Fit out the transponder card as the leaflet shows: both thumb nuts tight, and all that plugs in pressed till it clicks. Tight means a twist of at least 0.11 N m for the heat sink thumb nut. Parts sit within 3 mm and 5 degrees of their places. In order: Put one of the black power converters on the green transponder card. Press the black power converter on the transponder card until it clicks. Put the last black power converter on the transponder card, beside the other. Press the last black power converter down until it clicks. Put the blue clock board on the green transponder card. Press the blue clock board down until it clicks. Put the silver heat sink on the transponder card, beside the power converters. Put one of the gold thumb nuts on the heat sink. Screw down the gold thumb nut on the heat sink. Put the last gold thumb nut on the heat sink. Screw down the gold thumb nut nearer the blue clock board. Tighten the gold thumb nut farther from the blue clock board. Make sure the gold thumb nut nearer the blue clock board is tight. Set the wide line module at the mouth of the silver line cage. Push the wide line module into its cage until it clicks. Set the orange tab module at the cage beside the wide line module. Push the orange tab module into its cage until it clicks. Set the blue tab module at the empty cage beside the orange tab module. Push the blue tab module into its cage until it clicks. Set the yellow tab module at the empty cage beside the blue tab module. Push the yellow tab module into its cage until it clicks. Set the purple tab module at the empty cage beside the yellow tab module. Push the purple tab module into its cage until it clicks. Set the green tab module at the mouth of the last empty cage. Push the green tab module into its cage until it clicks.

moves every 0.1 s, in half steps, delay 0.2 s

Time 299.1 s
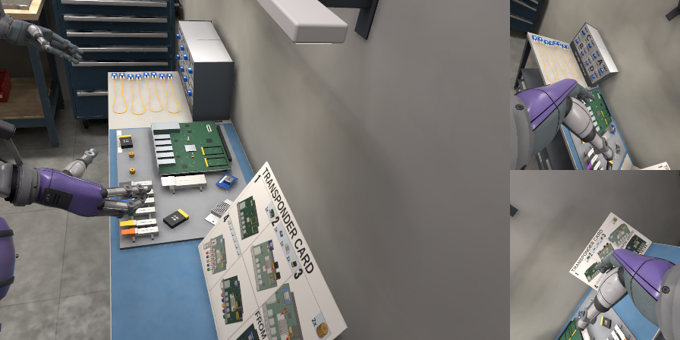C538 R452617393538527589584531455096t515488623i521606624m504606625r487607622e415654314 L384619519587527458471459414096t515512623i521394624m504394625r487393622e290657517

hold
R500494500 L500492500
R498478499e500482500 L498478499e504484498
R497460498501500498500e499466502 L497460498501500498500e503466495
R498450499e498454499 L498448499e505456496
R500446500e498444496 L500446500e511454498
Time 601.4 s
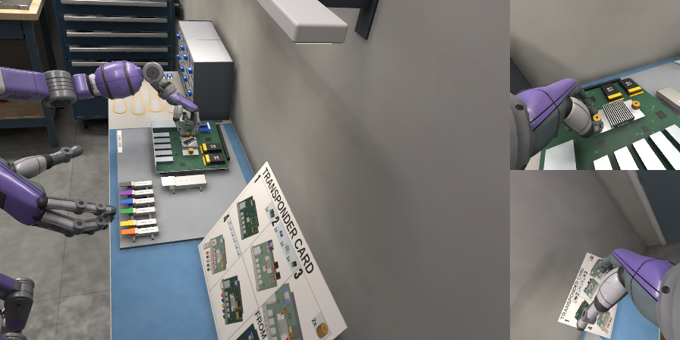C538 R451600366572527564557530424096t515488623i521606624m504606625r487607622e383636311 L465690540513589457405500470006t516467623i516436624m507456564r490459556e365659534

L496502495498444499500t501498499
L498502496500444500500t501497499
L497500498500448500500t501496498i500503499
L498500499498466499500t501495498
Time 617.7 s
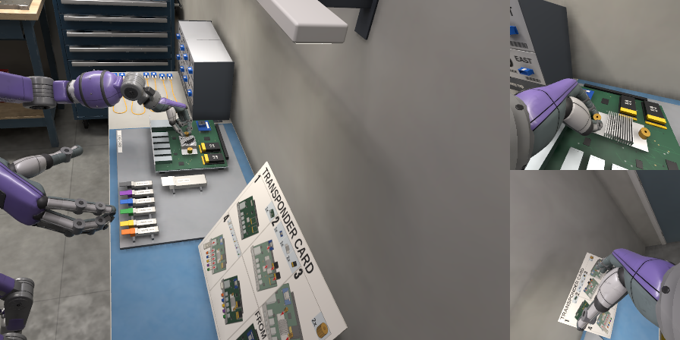C538 R451600366572527564557530424096t515488623i521606624m504606625r487607622e383636311 L464690540542580457428500431000t515464624i516441625m507456572r490460564e351664537

L507500505500552500500t504469485i506529485m500500497
L505498503500554500500t502470486i505526487m500500497r500500497
L506498502500550500500t499473488i504523490m500500497
L504496498500532500500t498476490i504520492m500500497r500499497
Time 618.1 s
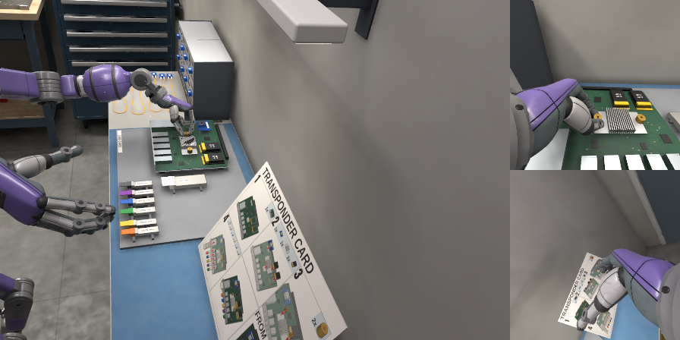C538 R451600367572527564557530424096t515488623i521606624m504606625r487607622e383636311 L464691541523580444408500462001t519465624i516442624m507456568r490460560e360659537

L502496497501512498500t496478491i503517493m500500497
Lt497481492i500516493m500500497r500499498
Lt500485495i496509496m500499498r500499498
Lt501490497i499507497r500499499
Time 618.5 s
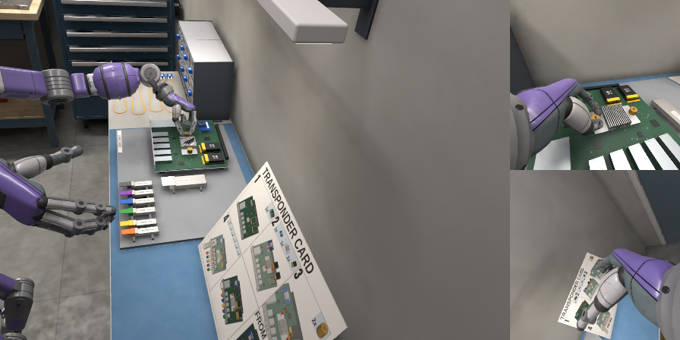C538 R451600366572526564557530424096t515488623i521606624m504606625r487607622e383636310 L464690540515580441403500476000t515464624i519443624m507456564r490459557e366657535

L499500509t501496499i501503499m500500501r500500501
Lt501500500i502500500
L497502508500496500500t501500500i502499500r500501501
L498502506502492501500t500501500i501499500
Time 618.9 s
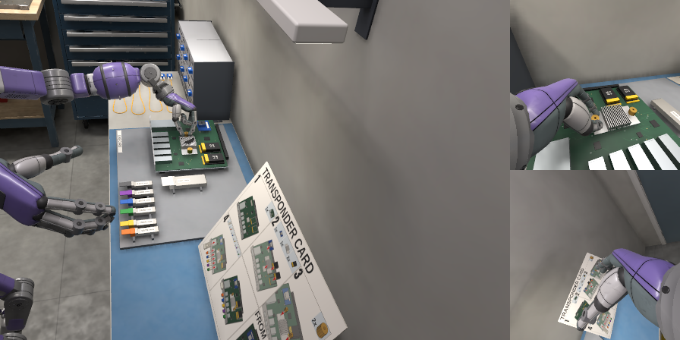C538 R451600366572527564557530424096t515488623i521606624m504606625r487607622e383636311 L465690540515580441403500476002t515466624i519442625m507456564r490458557e366656535

L497502505502476501500t500501499i501498500
L494500501502460501500t499505499i500495500m500500502r500500501
L492502497500450500500t499506499i498492500m500501505r500501505
L493500495498448499500t499505500i497494501m500500506r500501506
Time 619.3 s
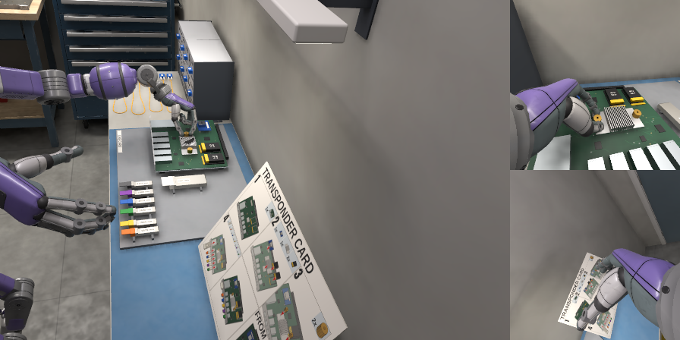C538 R451600366572527564557530424096t515488623i521606624m504606625r487607622e383636311 L464690541524580446409500459007t516469624i520439625m507456565r490459558e359659537

L495500494498446499500t500502501i497498501m499500506r500501506
L496500495498450499500i497500501m499500505
L498500499500468500500i498501500r500500502
Lm500500502
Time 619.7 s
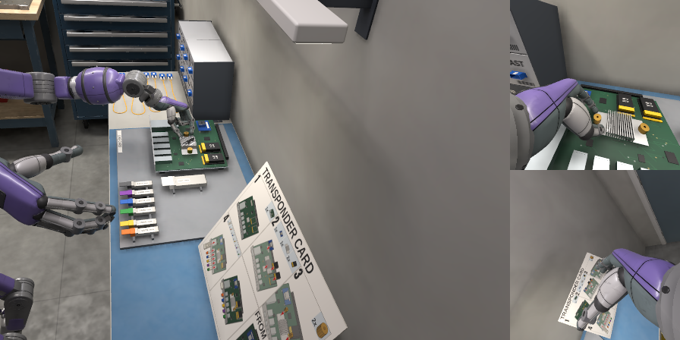C538 R451600366572527564557530424096t515488623i521606624m504606625r487607622e383636311 L464690540544580459431500428014t515474624i516433626m506456572r490460565e351662538

Lr500500501
L500500500
hold
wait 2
Lt500494500i500505500
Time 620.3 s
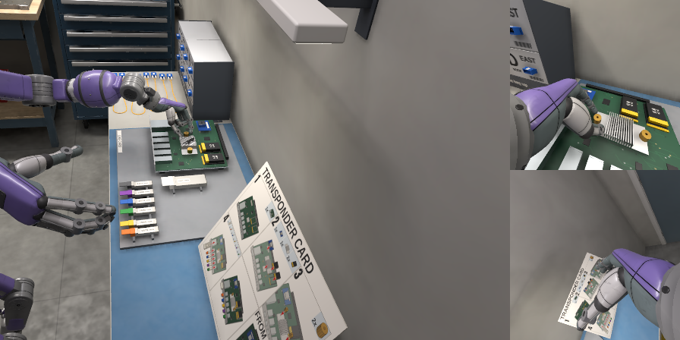C538 R451600366572527564557530424096t515488623i521606624m504606625r487607622e383636311 L464690540545580461435500424013t515474625i515434626m506457574r490460566e351663538

L500500500500502500500
L500500500500504500500t500494500i500506500
L500500500500504500500t500497499i500504499
L500500500500504500500t501488496i502513496m500500498r500500498
L500500500500506500500t502477491i504523490m500500497r500500497
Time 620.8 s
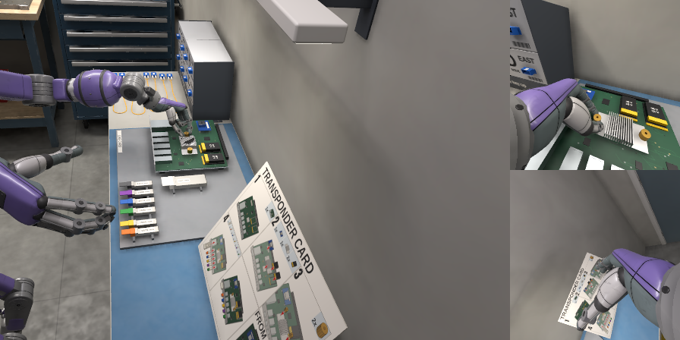C538 R451600366572527564557530424096t515488623i521606624m504606625r487607622e383636311 L464690540545580460433500426005t515468625i515439626m506457574r490460566e351663538

L502500501500520500500t503471487i505529486m500500497
L502500504500536500500m500500497r500500497
L504500505500548500500m500500497r500500497
L507500505500552500500m500500497
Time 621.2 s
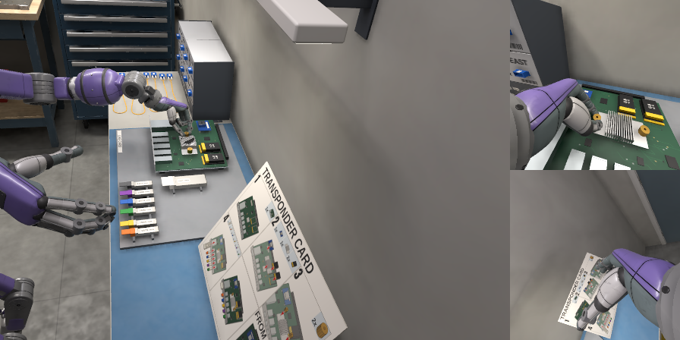C538 R451600366572527564557530424096t515488623i521606624m504606625r487607622e383636311 L464690540538580454422500437001t516464623i517441625m506456571r490460563e352661539

L506498502500554500500i504528486m500500497r500500497
L504498501500550500500i504527487m500500497
L504498498498532499500i504526487m500500497r500499497
L500498497501512498500t499473488i505525488m500500497
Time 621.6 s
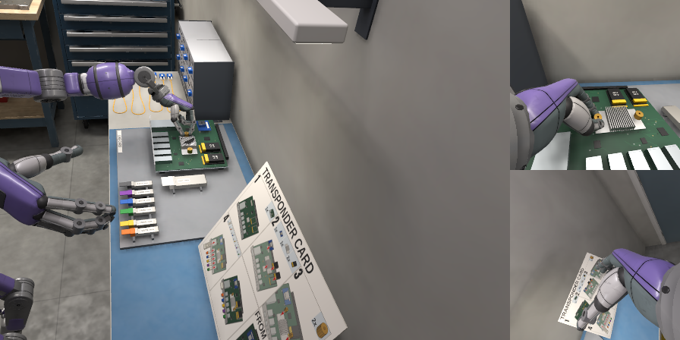C538 R451600367572527564557530424096t515488623i521606624m504606625r487607622e383636311 L464691541517580443405499470001t519465624i516442625m506456567r490460559e363656536

Lt498474489i505524489m500500497
L500498497500502500500t498475489i505523489m500499498r500499499
Lt497476490i504523490m500499498
Li504522490r499499499
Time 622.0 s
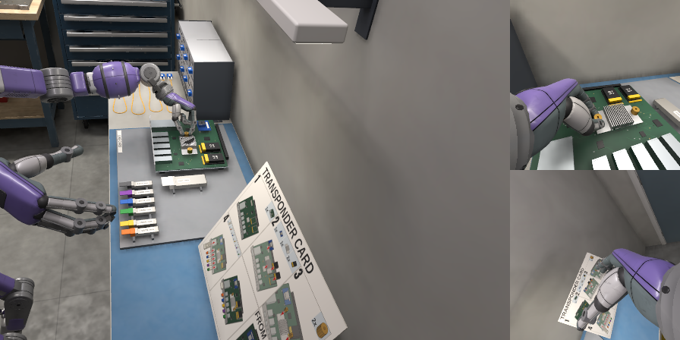C538 R451600367572527564557530424096t515488623i521606624m504606625r487607622e383636311 L464690541515580442403500475002t519466624i516442625m506456564r490459557e365656536

Lt497481493i503517493r500499499
L500498497500500500500t499494498i500506498m500500501r501500500
L498498496500498500500t500501500i499500500r501501501
L498498499500496500500t501501500i500499500r500501501
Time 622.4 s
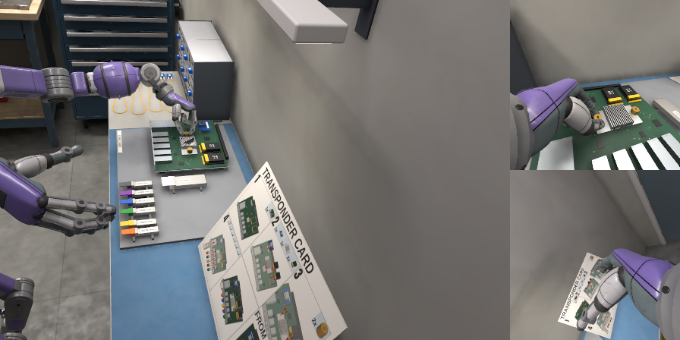C538 R451600367572527564557530424096t515488623i521606624m504606625r487607622e383636311 L464690541515580441403500475003t518466624i516441625m506455563r490458556e365656535

L498500499500494500500t501502500i500499500
L497502500499484502500t501502500i500499500
L494502501497470500500t499506500i499495500m500501501r500500501
L494502501497462498500t498505500i499494500m500499503r500501505
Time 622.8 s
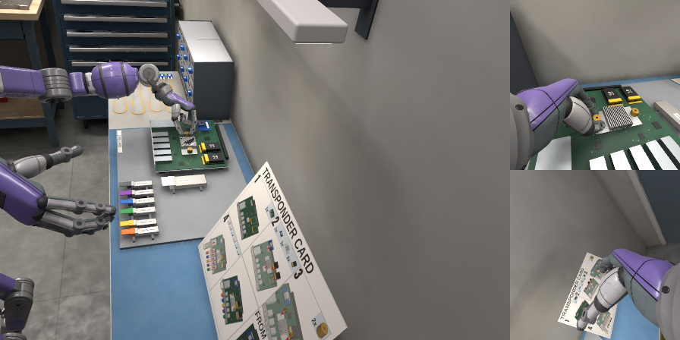C538 R451600366572527564557530424096t515488623i521606624m504606625r487607622e383636311 L464690541519579442405500469007t519468624i516439625m506455564r490459557e362657536

L494500498495458497500t497503500i499496500m500501507r500501506e448508517
L495500497493458495500m500501504r500501506
L495502497493458495500t498500500m500500503r500500504
L495502497495456497500m500500502r500500503
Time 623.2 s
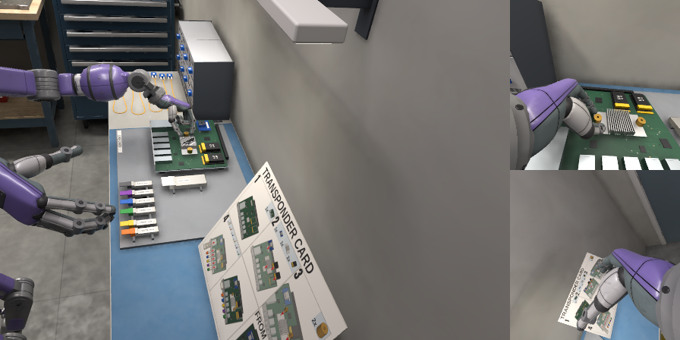C538 R451600366572526564557530424096t515488623i521606624m504606625r487607622e383636311 L464690541537577448418500442013t516473624i515433625m506456569r490460563e352659540

L497498498495458497500
L498500499497474498500m500500502
Lm500500502
L500500500m500500502
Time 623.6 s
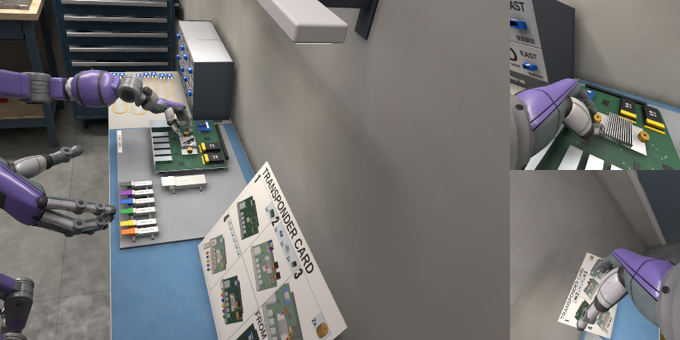C538 R451600366572527564557530424096t515488623i521606624m504606625r487607622e383636311 L463690540552575458437500422013t515473624i515433625m507456571r490460566e348663539

Lm500500502
Lm500500502
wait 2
L502500501500502500500t500495500i501505500
hold
L500500500500502500500
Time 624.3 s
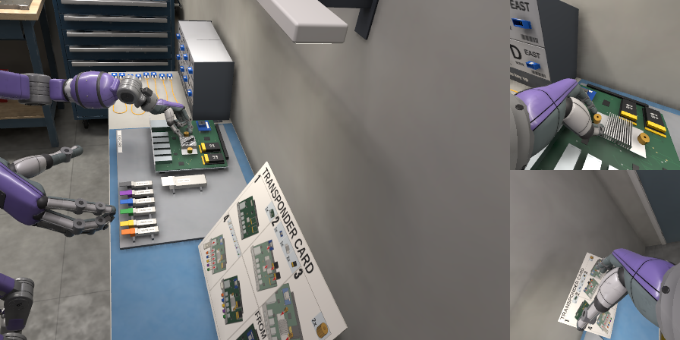C538 R451600366572527564557530424096t515488623i521606624m504606625r487607622e383636311 L464690540552575458437500422013t515473624i515434625m507457574r490460566e348663539

L500500500500504500500t500496500i500504500
Lt500497499i500503499
L500500500500506500500t501488496i502513496m500500498r500500498
L502500501500518500500t502477491i504523490m500500497r500500497
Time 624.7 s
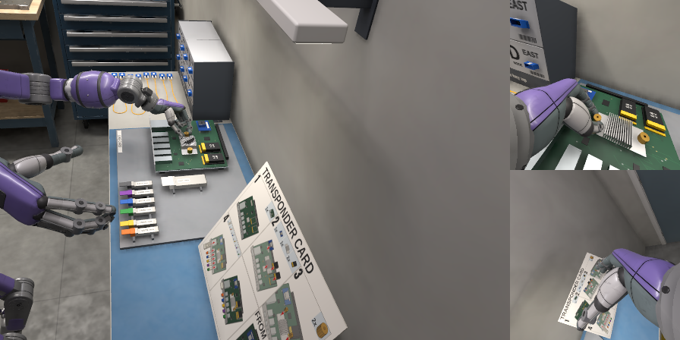C538 R451600366572527564557530424096t515488623i521606624m504606625r487607622e383636311 L464690540551575457435500424005t515468624i516439626m507456574r490460566e348662539

L503500502500532500500t503472488i505528487m500500497
L504500505500540500500m500500497r500500497
L504500505500546500500i505527487m500500497r500500497
L505500503500546500500m500500497
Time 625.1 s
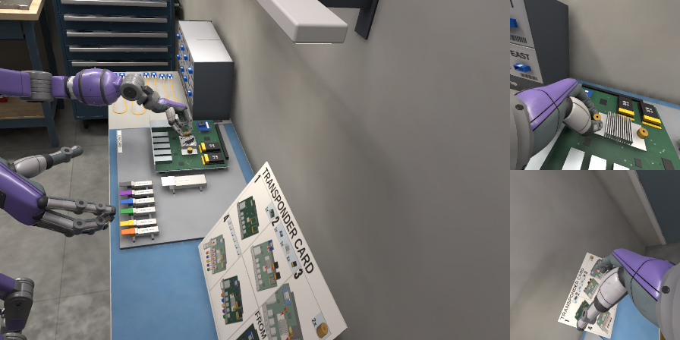C538 R451600366572527564557530424096t515488623i521606624m504606625r487607622e383636311 L464691541542575449423500436001t516465623i516441625m507456571r490460563e351659540

L506498502500548500500m500500497r500500497
L507498500500548500500t501472487m500500497
L506498499501546498500m500500497r500499497
L502498497501530498500
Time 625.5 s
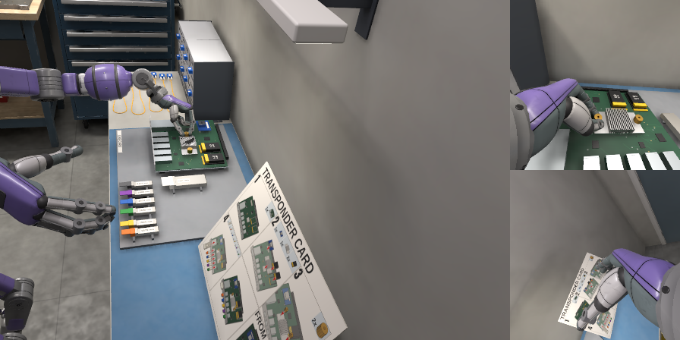C538 R451600367572527564557530424096t515488623i521606624m504606625r487607622e383636311 L464691541522574437406499466002t518466624i516442624m507456567r490460559e363656536

Lt499471487m500500497
L498498499500502500500m500499498r499499499
hold
hold
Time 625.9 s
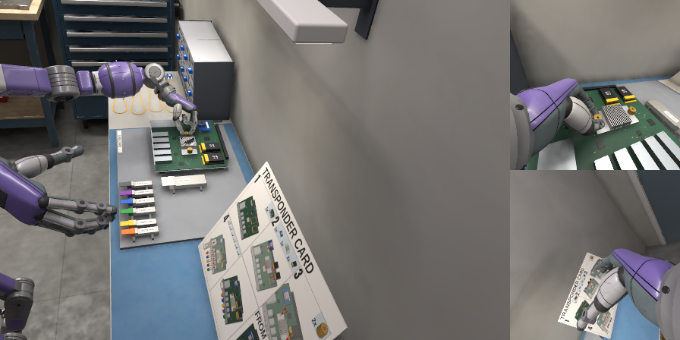C538 R451600367572527564557530424096t515488623i521606624m504606625r487607622e383636311 L465691541512574434402500482002t519466624i516442624m507456564r490459557e371652533

Lt498478491i503520492r500499499
Lt499492498i501507498r501500500
Lt500501500i500499500
Lt500501500i500499500r500501501
Lt500502500i500499500
Li500499500
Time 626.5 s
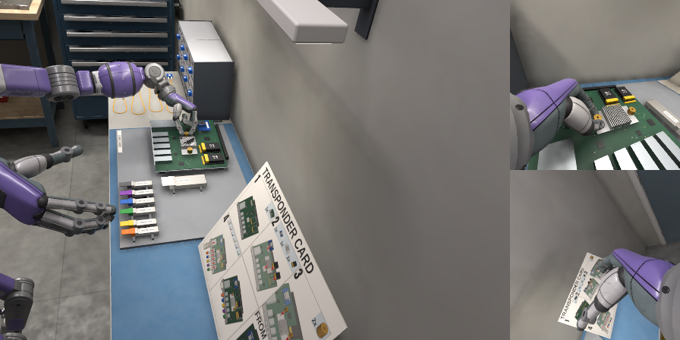C538 R451600366572527564557530424096t515488623i521606624m504606625r487607622e383636311 L465690541512574434402500482005t518467624i516440625m507455563r490458556e371652533

Lt500506500i500496500m500500502r500500501
Lt499505500i500493500m500499504r500501505
Lt498504500m499501506r500501505
L500500500t498501500i500498500m499501503r500501506
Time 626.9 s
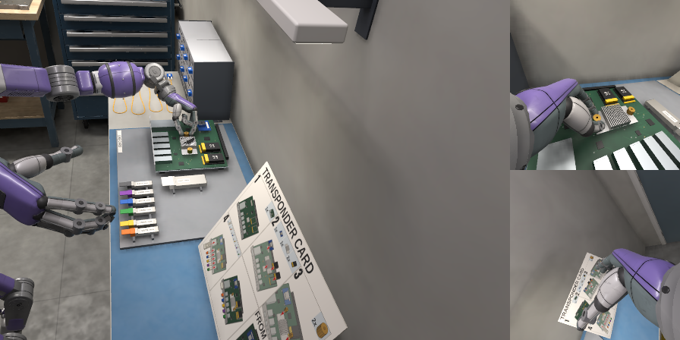C538 R451600366572527564557530424096t515488623i521606624m504606625r487607622e383636311 L464690541512574434402500483010t518471624i516437625m507455564r490458557e371652533

Lt498500500i499500500m500503505r500500505
Lm500501505
Lm500500505r500500502
Lm500500502
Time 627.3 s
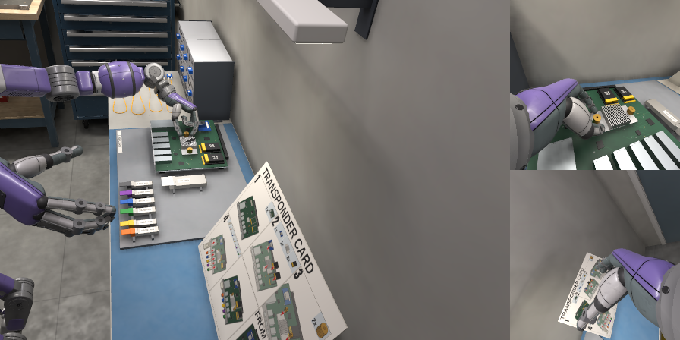C538 R451600366572527564557530424096t515488623i521606624m504606625r487607622e383636311 L464690541512574434402500483013t516473624i515433625m506457570r490460565e371652533

Lm500499501
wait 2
L500480500t500497500i501502500
L501460496500496500500t501488497i502511498m500500499r500500498
L503458478503486502500t500496499i500503499m500500501r501500500
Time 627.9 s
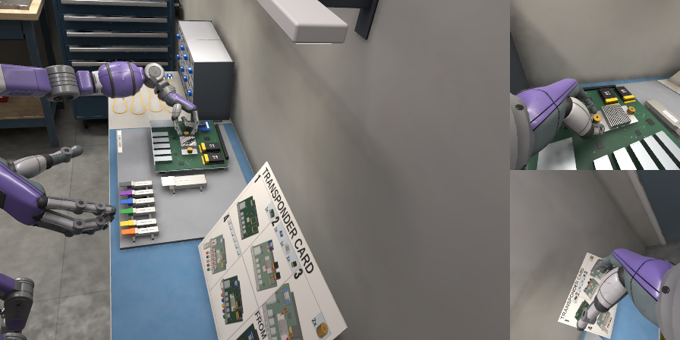C538 R451600366572527564557530424096t515488623i521606624m504606625r487607622e383636311 L464690541512574434402500483013t515473624i515433625m506457574r490460566e370652534

L508470454506474502500t499503501i499498501r500500501
L512480438506468502500r500500501
L513490430504468501500
L512500435504472501500t500502500i500499500e480504508
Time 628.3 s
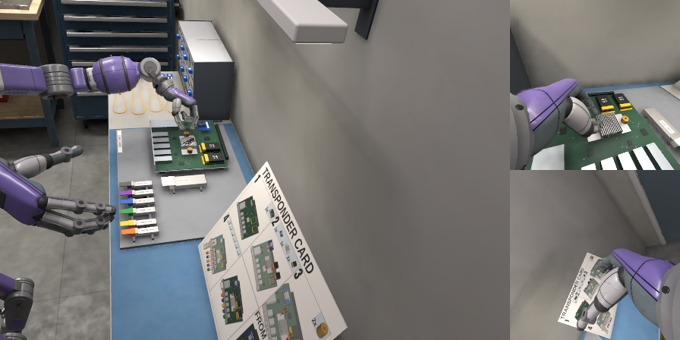C538 R451600367572527564557530424096t515488623i521606624m504606625r487607622e383636311 L466682534519577439405500469008t515470624i515436625m507457574r490460566e361655538

L512506442503474502500
L510510455502478501500
L506520467502482501500
L504526481502488501500
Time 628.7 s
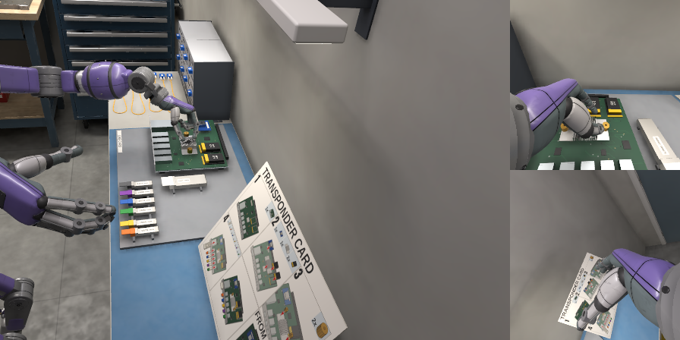C538 R451600366572527564557530424096t515488623i521606624m504606625r487607622e383636311 L469683521530579447413500450012t515473625i515434625m507456575r490460566e358656539

L503530492
L500526500
L499518502
L500510500
